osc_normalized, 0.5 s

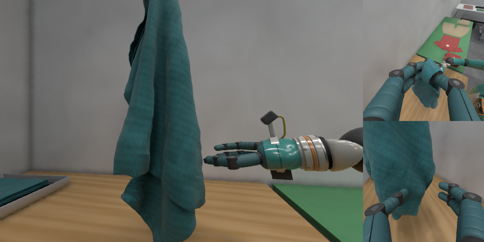R 472 -177 236, 70 70 -17, 71 -71 1, 60, tips 0 -39 145, 12 38 147, -12 38 147. L 507 -41 641, 12 -80 -59, -99 -11 -6, 0, tips 0 12 146, 12 -4 148, -12 -6 148. Base. Head -14 0. Camera 196 -22 318, 97 -24 0, -24 -97 0

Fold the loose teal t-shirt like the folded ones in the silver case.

[-0.202, -0.241, -0.003, 0.000, 0.000, 0.000, 0.04, 0.000, 0.000, 0.000, 0.000, 0.000, 0.000, 0.000, 0.000, 0.000, 0.000, 0.000, 0.000, 0.000, 0.000, 0.000, 1.00, 0.000, 0.000, 0.000, 0.000, 0.000, 0.000, 0.000, 0.000, 0.000, 0.000, 0.000, 0.000, 0.000, 0.000]
